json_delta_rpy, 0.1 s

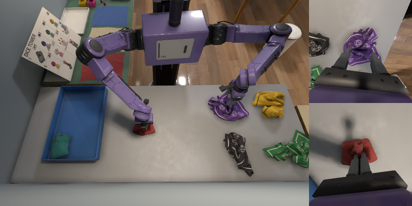R 474 -194 835, -1 0 -100, 3 100 0, 8. L 391 287 932, 0 0 -100, -99 12 0, 61. Base. Camera 766 -151 1757, -42 2 -91, 8 100 -1

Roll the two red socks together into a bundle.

{"right": {"position": {"x": 0.3, "y": 0.2, "z": -0.6}}}
